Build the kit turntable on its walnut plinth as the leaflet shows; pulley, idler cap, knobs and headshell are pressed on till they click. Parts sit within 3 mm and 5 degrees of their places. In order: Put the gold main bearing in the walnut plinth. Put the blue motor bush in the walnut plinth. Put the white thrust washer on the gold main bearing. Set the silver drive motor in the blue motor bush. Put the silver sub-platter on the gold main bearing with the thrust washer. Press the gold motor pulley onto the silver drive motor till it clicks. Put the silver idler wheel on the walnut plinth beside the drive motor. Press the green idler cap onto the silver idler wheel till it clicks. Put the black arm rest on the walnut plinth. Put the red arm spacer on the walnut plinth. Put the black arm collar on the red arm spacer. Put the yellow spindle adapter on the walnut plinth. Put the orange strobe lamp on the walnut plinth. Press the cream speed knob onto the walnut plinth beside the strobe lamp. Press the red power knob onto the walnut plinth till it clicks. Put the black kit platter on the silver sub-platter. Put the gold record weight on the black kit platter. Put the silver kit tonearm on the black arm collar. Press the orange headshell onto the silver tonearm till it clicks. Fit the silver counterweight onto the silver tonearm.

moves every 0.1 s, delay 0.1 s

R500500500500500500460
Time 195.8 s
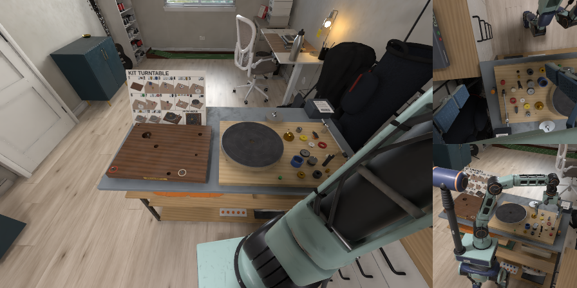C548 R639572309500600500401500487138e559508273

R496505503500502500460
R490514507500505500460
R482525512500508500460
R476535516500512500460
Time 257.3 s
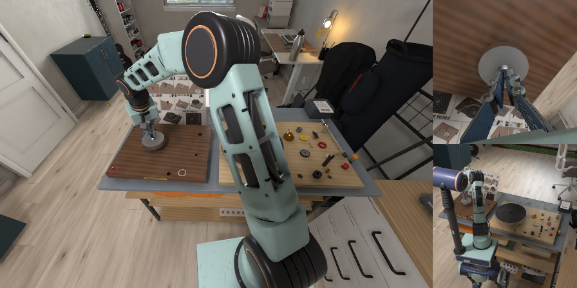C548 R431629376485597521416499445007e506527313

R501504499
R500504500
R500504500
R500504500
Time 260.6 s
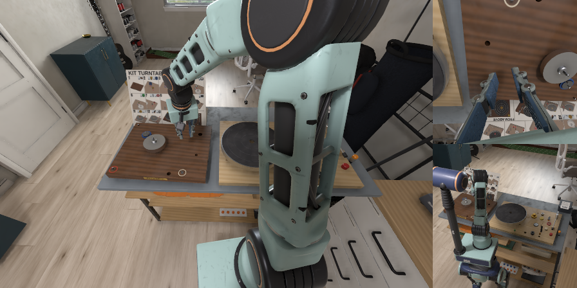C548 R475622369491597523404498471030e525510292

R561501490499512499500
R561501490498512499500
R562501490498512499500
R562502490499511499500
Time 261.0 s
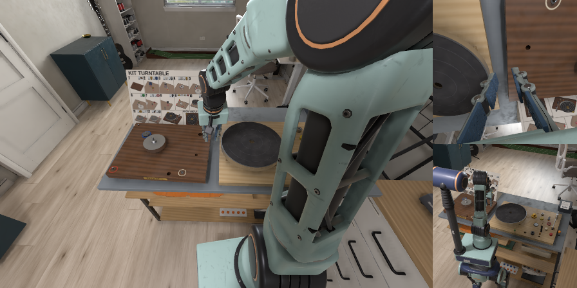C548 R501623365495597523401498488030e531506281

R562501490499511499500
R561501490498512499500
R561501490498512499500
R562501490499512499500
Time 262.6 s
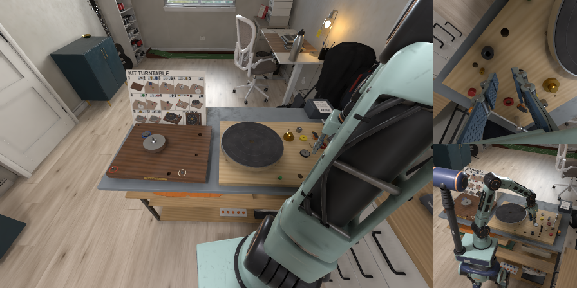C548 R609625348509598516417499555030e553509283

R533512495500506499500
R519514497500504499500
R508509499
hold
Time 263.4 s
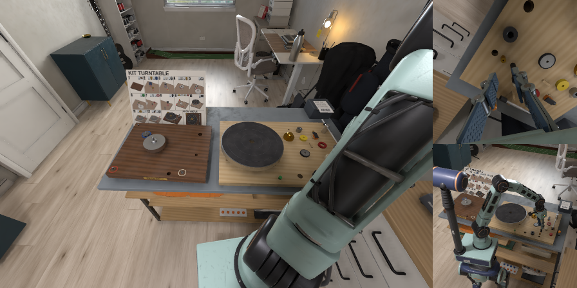C548 R625631345511598513423500564030e561513288

R500515500
R500520500
R499521500
R499521500
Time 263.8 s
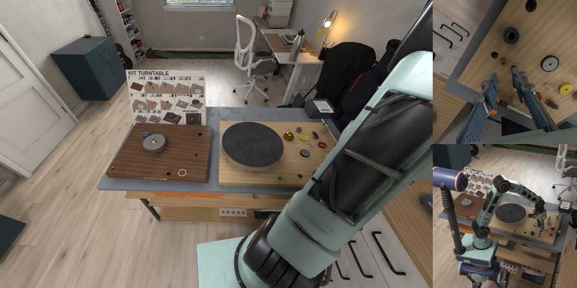C548 R625636345511598513423500564030e563515290

R500521500
R500520500
R500518499
R500514500
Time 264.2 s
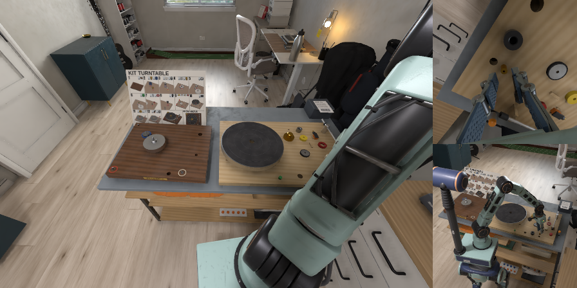C548 R625645345511598513423500564030e567518294

R500511500
R500507500
hold
hold
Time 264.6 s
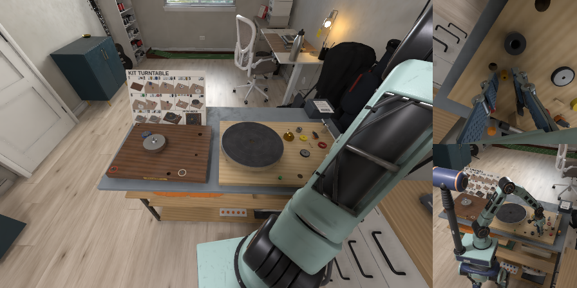C548 R625650345511598513423500564030e569520296

R500500500500500500477
hold
hold
hold
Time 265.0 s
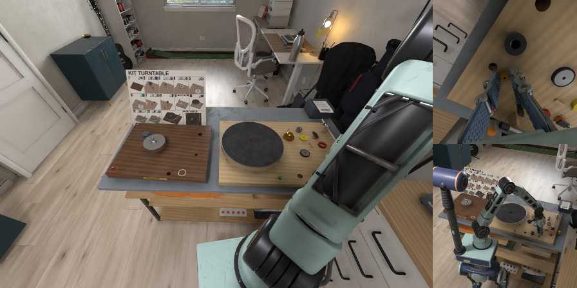C548 R625650345511598514423500564016e569520296

hold
hold
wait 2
R500490500
R500477501
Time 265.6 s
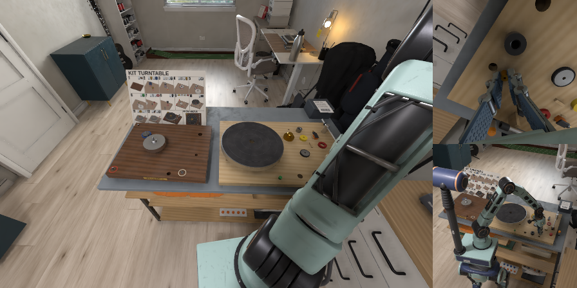C548 R625650345511598514423500564013e569520296

R500463501
R499455501
R492455502500498500500
R482462505499496500500
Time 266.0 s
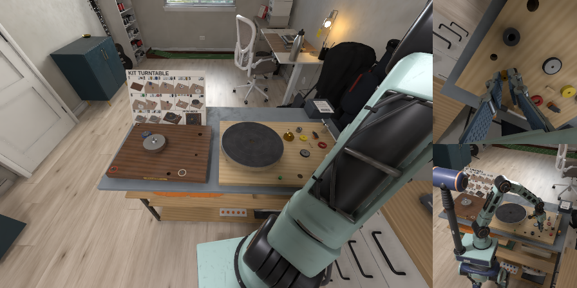C548 R624636346511598514423500564013e563514290

R467472509499494500500
R453483512500491501500
R445493513500489501500
R442499514500489501500
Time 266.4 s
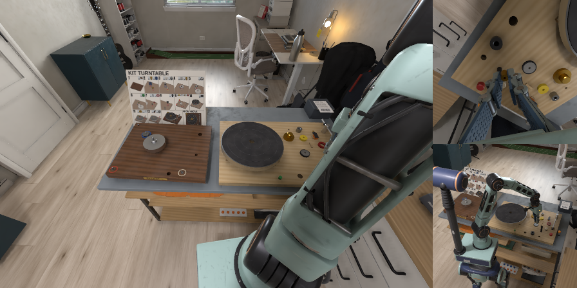C548 R611623349510598515417500556013e553509283

R440502515500489501500
R440502515500489500500
R439502515500488501500
R440502514500488501500
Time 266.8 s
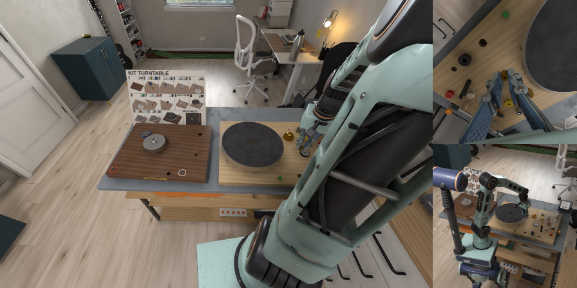C548 R585623355508598516409501542013e544506279

R441501514500488501500
R440501515500488501500
R440502515500489501500
R440502515500489501500
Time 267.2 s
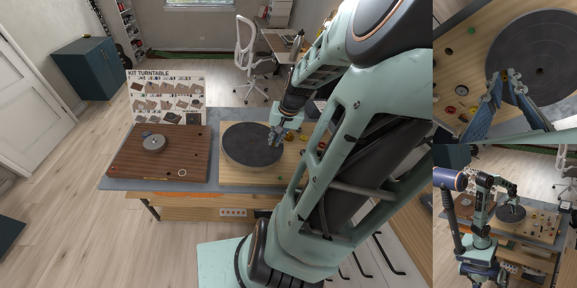C548 R559624361505598517403501525013e539506279

R440502514500488501500
R440502514500488501500
R441502515500489501500
R440502515500488501500
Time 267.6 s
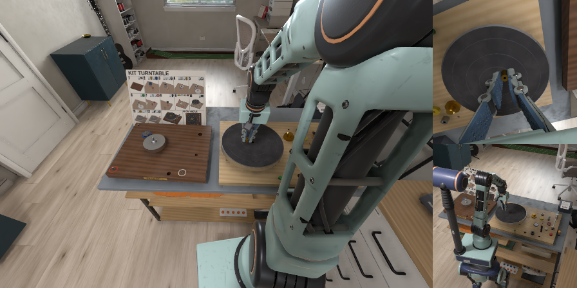C548 R529625368501599517400500505013e534507285

R440502515501488500500
R440501514501489500500
R440501514500489501500e490509523
R441502514500488501500e489511525
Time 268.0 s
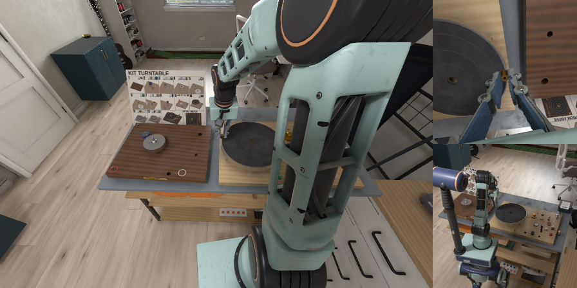C548 R506626374499599517400501490013e530510292

R441502515500488501500e485513526
R439502515501488501500e481515526
R440502515501489501500e479517525
R440502514501489501500e477520525
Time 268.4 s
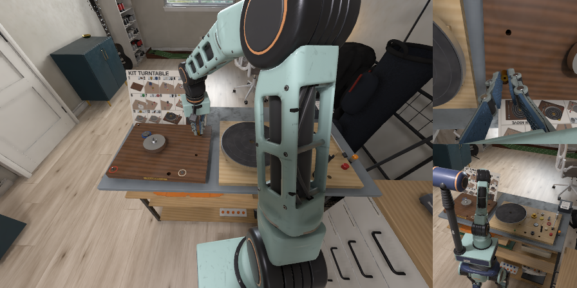C548 R477627381496599516404500471013e521518306

R439502514501488501500
R440502515501488501500
R440502515501489501500
R440502514501489501500
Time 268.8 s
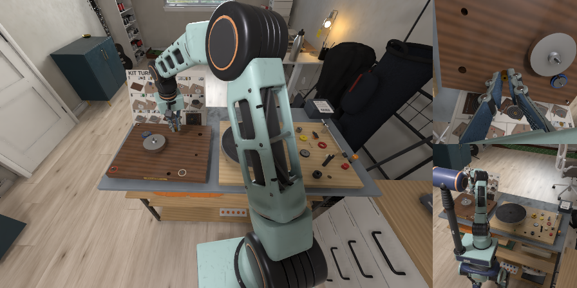C548 R454627386493599515410500456013e512526315

R439503514501488500500
R441504515501489500500
R447509514501490501500
R456513512501491501500
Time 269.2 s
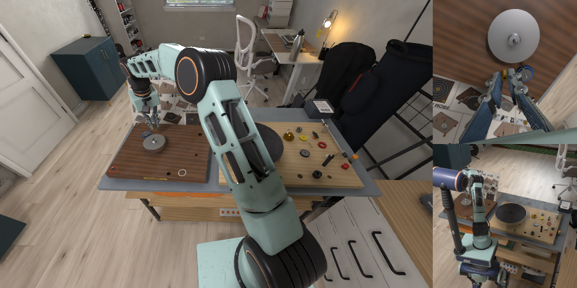C548 R428628392491599513419500442013e496543323

R471517508501494501500
R485517504
R495509502
R499502501
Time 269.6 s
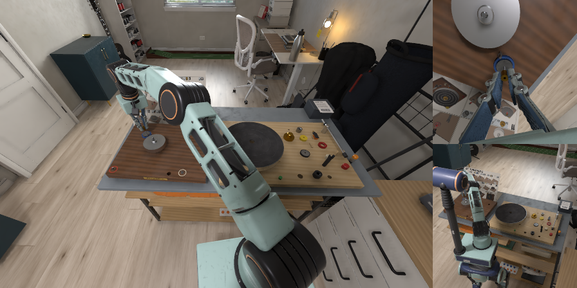C548 R414635395489599513424500435013e486558327

hold
hold
hold
R501502500
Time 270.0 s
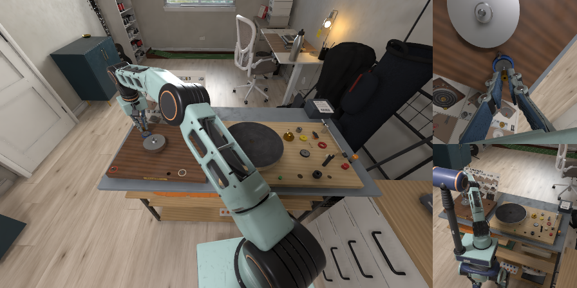C548 R414636396489598513424500435013e486558327

R501504500
R500506500
R500506500
R500506500
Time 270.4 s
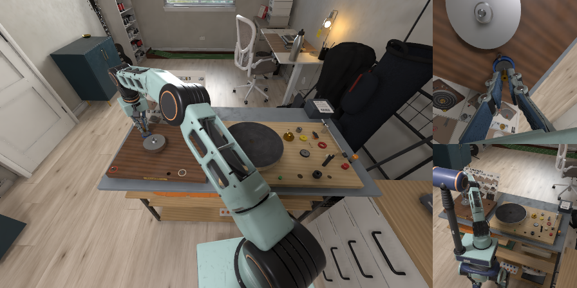C548 R414638396489598513424500435013e486559327

R500506500
R500506500
R500505500
R500505500
